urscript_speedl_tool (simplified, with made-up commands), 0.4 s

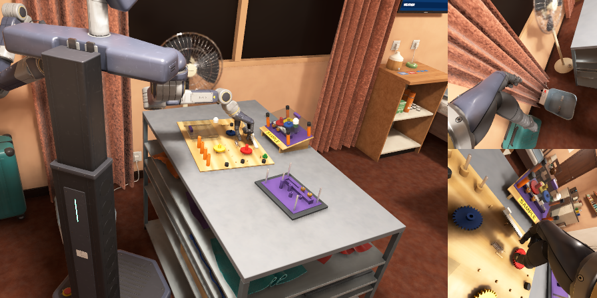R 181 861 1545, 11 97 -24, 91 0 41, 13, tips 16 27 125, 15 67 126, 6 43 74, -10 40 66, -21 39 59. L -734 599 1650, 0 100 0, -28 0 -96, 96, tips 15 12 123, 21 -106 124, 4 -106 125, -13 -107 122, -28 -104 102. Base. Camera 924, 5 52 86, 99 -10 0

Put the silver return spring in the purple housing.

right: speedl(in_tool([0.068, -0.027, -0.020, 0.09, 0.00, 0.35]), a=5)
right: rq_move(219)
right: set_thumb([0.000, 0.000, 0.000])
right: set_index([0.000, 0.000, 0.000])
right: set_middle([0.000, 0.000, 0.000])
right: set_ring([0.000, 0.000, 0.000])
right: set_little([0.000, 0.000, 0.000])
left: speedl(in_tool([0.000, -0.001, 0.000, 0.00, 0.00, 0.00]), a=5)
left: rq_move(0)
left: set_thumb([0.000, 0.000, 0.000])
left: set_index([0.000, 0.000, 0.000])
left: set_middle([0.000, 0.000, 0.000])
left: set_ring([0.000, 0.000, 0.000])
left: set_little([0.000, 0.000, 0.000])
set_base([0.000, 0.000, 0.000])
